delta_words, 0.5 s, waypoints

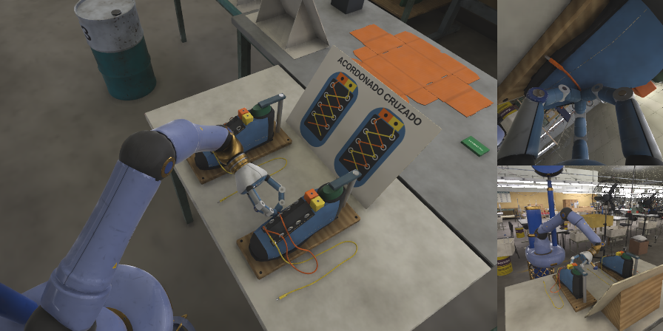R 72 763 428, 59 36 -72, 42 -90 -11, 0, tips 0 -7 133, 7 4 134, -5 3 134. Base. Camera 856, 0 79 61, 100 0 0

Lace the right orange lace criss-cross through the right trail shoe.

R left 8 up 7 away 9 tipaway 0 open 1t500507495i490494493m508495493
